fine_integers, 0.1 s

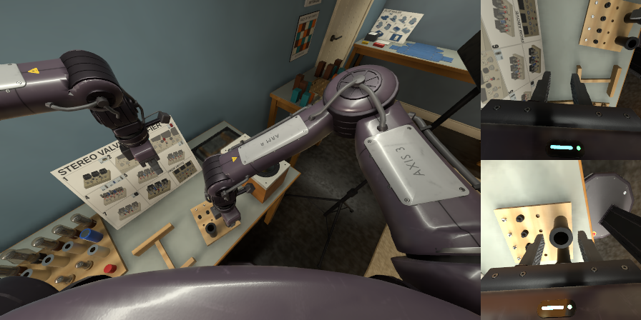R 326 48 921, 0 0 -100, -84 -54 0, 54. L 428 270 1093, 0 -1 -100, -79 -61 0, 32. Base. Head 0 52. Camera 131 2 1508, 61 0 -79, 0 -100 0
32593,4841,92107,27548,-15018,-42,5412,42803,26993,109305,28147,-13820,12,3235,0,0,0,0,9059

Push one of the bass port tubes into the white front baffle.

32603,4820,92098,27547,-15013,-41,1412,42804,27015,109302,28145,-13826,10,3235,14,-11,-3,-29,9046
